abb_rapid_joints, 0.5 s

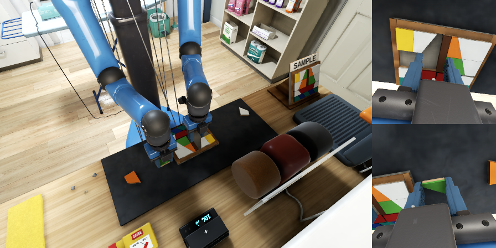R joints -10 19 87 0 -106 9, 539 -139 839, 0 0 -100, 2 -100 0, 39. L joints -25 20 87 0 -107 23, 507 17 845, 0 0 -100, -3 -100 0, 39. Torso joints 678. Base. Camera 836 -210 1449, -53 29 -80, 48 88 0
T_ROB_R: MoveAbsJ [-9.6,18.6,87.5,0.0,-106.2,8.6], vmax, fine, tool0;
T_ROB_R: g_MoveTo 39.0;
T_ROB_L: MoveAbsJ [-24.9,19.5,87.2,0.0,-106.9,23.4], vmax, fine, tool0;
T_ROB_L: g_MoveTo 38.9;
Set_torso [678.3];
Set_base [0.0,0.0,0.0];

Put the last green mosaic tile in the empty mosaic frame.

T_ROB_R: MoveAbsJ [-18.2,20.8,85.7,0.0,-106.7,59.0], vmax, fine, tool0;
T_ROB_R: g_MoveTo 33.1;
T_ROB_L: MoveAbsJ [-9.0,11.2,99.4,0.2,-110.6,-4.7], vmax, fine, tool0;
T_ROB_L: g_MoveTo 53.5;
Set_base [0.1,-0.1,0.0];
